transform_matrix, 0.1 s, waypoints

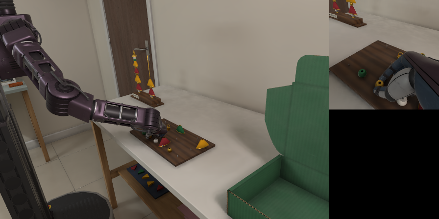R 419 -357 22, -20 54 -82, 94 35 0, 4, tips 14 27 105, 14 51 106, 6 37 55, -9 35 49, -18 34 44. Base. Camera 110 -1112 458, 42 83 -38, 87 -48 -9
matrix: -0.290 0.936 -0.200 0.419 0.765 0.352 0.539 -0.357 0.575 0.003 -0.818 0.022; gripper: 0.004; thumb: 0.014 0.027 0.105; index: 0.014 0.051 0.106; middle: 0.006 0.037 0.055; ring: -0.009 0.035 0.049; little: -0.018 0.034 0.044
base: 0.000 0.000 0.000

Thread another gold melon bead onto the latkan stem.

matrix: -0.290 0.936 -0.199 0.424 0.765 0.352 0.539 -0.348 0.575 0.004 -0.818 0.052; gripper: 0.000; thumb: 0.013 0.035 0.103; index: 0.014 0.044 0.104
base: 0.000 0.001 0.000
